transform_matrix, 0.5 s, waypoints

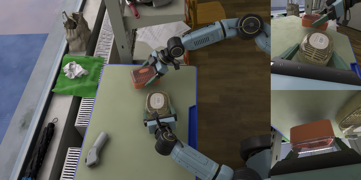R 710 -319 58, 69 23 -68, -33 94 -1, 93. L 641 -153 26, 22 -90 -37, -97 -24 1, 108. Camera 548 415 994, 17 -56 -81, -99 -11 -14
right matrix: -0.640 -0.331 0.693 0.710 -0.234 0.944 0.234 -0.319 -0.732 -0.013 -0.681 0.058; gripper: 0.093
left matrix: 0.098 -0.971 0.218 0.641 -0.354 -0.239 -0.904 -0.153 0.930 0.011 -0.367 0.026; gripper: 0.108

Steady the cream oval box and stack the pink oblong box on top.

right matrix: -0.571 -0.580 0.581 0.680 -0.422 0.814 0.399 -0.260 -0.705 -0.018 -0.709 0.102; gripper: 0.090
left matrix: 0.097 -0.971 0.217 0.640 -0.355 -0.238 -0.904 -0.152 0.930 0.011 -0.368 0.026; gripper: 0.106
